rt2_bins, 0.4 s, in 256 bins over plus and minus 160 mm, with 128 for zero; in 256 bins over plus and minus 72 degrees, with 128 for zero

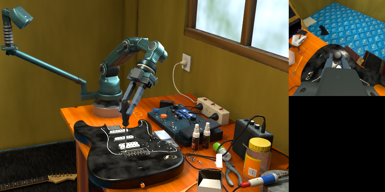R 458 -97 918, 34 -58 -74, -86 -51 0, 23. Camera 1474 -485 1359, -86 38 -34, 40 92 3

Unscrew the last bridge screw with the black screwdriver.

0 126 130 123 128 128 150 255
